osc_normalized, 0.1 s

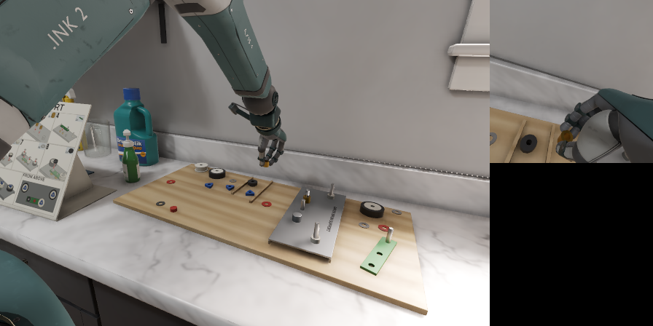R 727 144 112, 6 28 -96, 98 -19 1, 13, tips 15 32 124, 24 60 125, 6 60 125. Base. Camera 103 -232 362, 76 55 -34, 60 -80 3

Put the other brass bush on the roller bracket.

[-0.052, -0.149, -0.005, 0.002, 0.007, -0.053, 1.00, 0.000, 0.000, 0.000, 0.000, 0.000, 0.000, 0.000, 0.000, 0.000, 0.000, 0.000, 0.000]
